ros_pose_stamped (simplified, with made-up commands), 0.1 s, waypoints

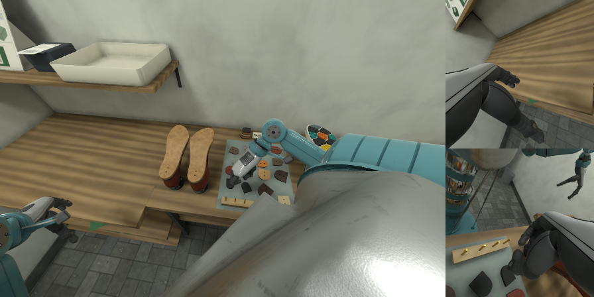R 261 -284 132, 0 0 -100, 22 98 0, 4, tips 17 32 105, 19 58 105, 6 43 72. L 482 184 187, 0 0 -100, -100 0 0, 96, tips 15 12 123, 21 -106 124, 4 -106 125. Base. Head -42 49. Camera 109 -52 629, 48 -44 -76, -67 -74 0
right_pose: {position: {x: 0.2613, y: -0.2844, z: 0.1319}, orientation: {x: 0.112, y: 0.994, z: 0.000, w: 0.002}}
right_gripper: {position: 0.0040}
right_thumb: {thumb_x: 0.0173, thumb_y: 0.0316, thumb_z: 0.1049}
right_index: {index_x: 0.0187, index_y: 0.0578, index_z: 0.1052}
right_middle: {middle_x: 0.0060, middle_y: 0.0433, middle_z: 0.0723}
left_pose: {position: {x: 0.4822, y: 0.1835, z: 0.1868}, orientation: {x: 0.707, y: -0.707, z: 0.000, w: 0.000}}
left_gripper: {position: 0.0960}
left_thumb: {thumb_x: 0.0151, thumb_y: 0.0120, thumb_z: 0.1231}
left_index: {index_x: 0.0212, index_y: -0.1057, index_z: 0.1242}
left_middle: {middle_x: 0.0041, middle_y: -0.1062, middle_z: 0.1253}
base: {forward: 0.0000, left: 0.0000, turn_left: 0.000}
head: {pan: -0.739, tilt: 0.859}

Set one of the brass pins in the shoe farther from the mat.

right_pose: {position: {x: 0.1971, y: -0.2962, z: 0.0852}, orientation: {x: -0.081, y: 0.997, z: -0.002, w: 0.001}}
right_gripper: {position: 0.0066}
right_thumb: {thumb_x: 0.0173, thumb_y: 0.0316, thumb_z: 0.1069}
right_index: {index_x: 0.0183, index_y: 0.0623, index_z: 0.1080}
right_middle: {middle_x: 0.0059, middle_y: 0.0432, middle_z: 0.0744}
left_pose: {position: {x: 0.4819, y: 0.1834, z: 0.1859}, orientation: {x: 0.707, y: -0.707, z: 0.000, w: 0.000}}
base: {forward: 0.0001, left: 0.0001, turn_left: 0.000}
head: {pan: -0.737, tilt: 0.859}
